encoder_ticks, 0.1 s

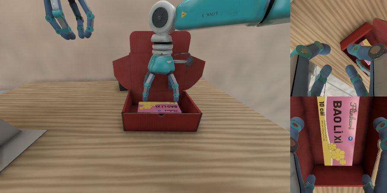R joints 81 23 -72 70 -98 86 108, 519 -51 898, 1 0 -100, -69 72 0, 126, tips 0 -70 123, 70 0 123, 0 69 123, -70 0 123. L joints 101 55 -81 91 -72 86 61, 496 182 1078, 4 -7 -100, 100 7 3, 38, tips 0 26 123, 25 0 123, 0 -25 123, -25 0 123. Torso joints 445. Base. Head 0 28. Camera 168 0 1066, 88 0 -47, 0 -100 0
2970,2306,1225,2840,933,3027,3278,126,0,-70,123,70,0,123,0,69,123,-70,0,123,3193,2678,1131,3088,1230,3025,2739,38,0,26,123,25,0,123,0,-25,123,-25,0,123,445,0,0,2048,2048,2368

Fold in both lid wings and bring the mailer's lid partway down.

2970,2307,1226,2841,933,3027,3272,126,0,-70,123,69,0,123,0,69,123,-70,0,124,3192,2677,1131,3088,1230,3025,2737,40,0,27,123,26,0,123,0,-26,123,-26,0,123,445,0,0,2048,2048,2368
